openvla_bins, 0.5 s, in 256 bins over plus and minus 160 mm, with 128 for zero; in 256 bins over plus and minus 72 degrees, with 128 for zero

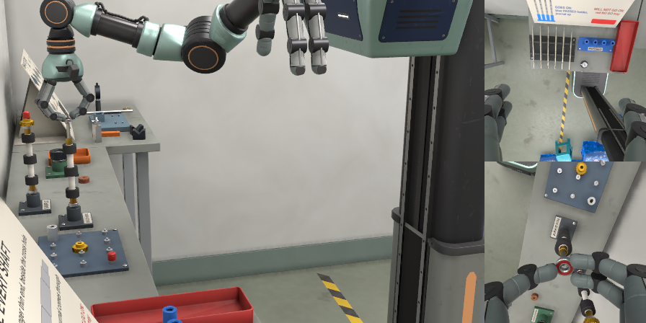R -388 -92 1540, 0 96 27, -82 16 -55, 13, tips 0 -17 130, 12 13 130, -12 13 131. L 47 -122 772, 0 96 28, -27 -27 92, 126, tips 0 75 145, 12 -74 147, -12 -74 147. Base. Camera 1436, 0 -96 -28

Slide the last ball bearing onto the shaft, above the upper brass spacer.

129 128 129 128 128 128 0 128 128 128 128 128 128 128 128 128 128 128 128 128 128 128 255 128 128 128 128 128 128 128 128 128 128 128 128
